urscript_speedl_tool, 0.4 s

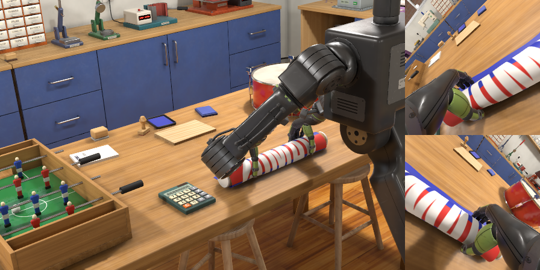R 292 820 1803, -1 100 0, -61 -1 80, 69, tips 15 4 125, 21 89 126, 4 88 125, -12 89 122, -28 91 109. L 86 820 1656, -2 100 0, 62 1 -79, 69, tips 15 -4 125, 21 -87 125, 4 -88 125, -12 -89 121, -27 -83 111. Base. Camera 851, -2 39 92, 100 6 0

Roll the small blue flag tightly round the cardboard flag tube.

speedl(in_tool([0.000, 0.000, 0.000, 0.00, 0.00, 0.00]), a=5) # right
rq_move(147) # right
set_thumb([0.000, 0.034, -0.001]) # right
set_index([0.000, -0.025, -0.001]) # right
set_middle([0.000, -0.022, 0.000]) # right
set_ring([0.000, -0.022, -0.002]) # right
set_little([0.001, -0.027, 0.001]) # right
speedl(in_tool([0.000, 0.000, 0.000, 0.00, 0.00, 0.00]), a=5) # left
rq_move(148) # left
set_thumb([0.000, -0.028, 0.000]) # left
set_index([0.000, 0.025, 0.000]) # left
set_middle([0.000, 0.024, 0.000]) # left
set_ring([0.000, 0.026, 0.000]) # left
set_little([0.001, 0.008, -0.001]) # left
set_base([0.000, 0.000, 0.000])
